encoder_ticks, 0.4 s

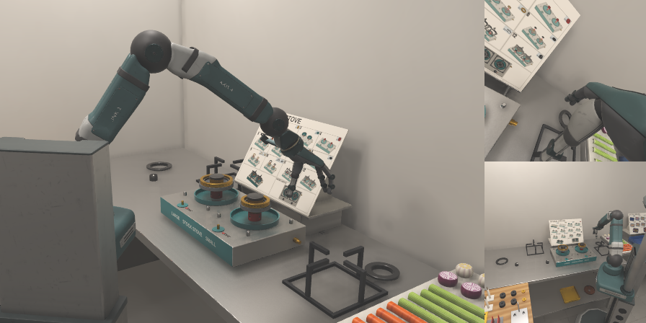R joints 68 25 101 16 -5, 300 -551 220, -4 -3 -100, 44 -90 1, 96, tips 15 -12 123, 21 104 125, 4 106 125. Torso joints 684. Base. Camera -1011 -503 695, 95 10 -29, 11 -99 1
2817,2335,3200,2228,1993,96,15,-12,123,21,104,125,4,106,125,684,0,0,2048

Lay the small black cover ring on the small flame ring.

2816,2335,3202,2227,1994,96,15,-12,123,21,106,125,4,107,125,684,0,0,1995
